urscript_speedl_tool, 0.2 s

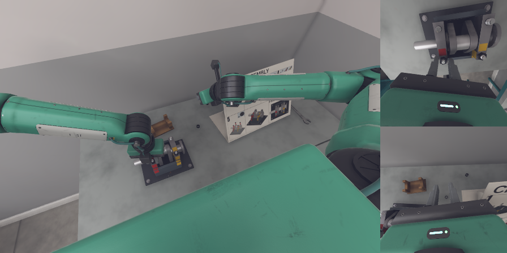R 52 462 493, -36 71 60, 86 -1 51, 25. L -144 558 242, 0 100 0, 100 0 6, 25. Base. Head -22 54. Camera 681, 0 81 58, 100 0 0

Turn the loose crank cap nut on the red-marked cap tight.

speedl(in_tool([0.000, 0.000, 0.000, 0.00, 0.00, 0.00]), a=5) # right
rq_move(197) # right
speedl(in_tool([0.000, 0.000, 0.000, 0.00, 0.00, 0.00]), a=5) # left
rq_move(255) # left
set_base([0.000, 0.000, 0.00])
set_head([0.00, 0.00])
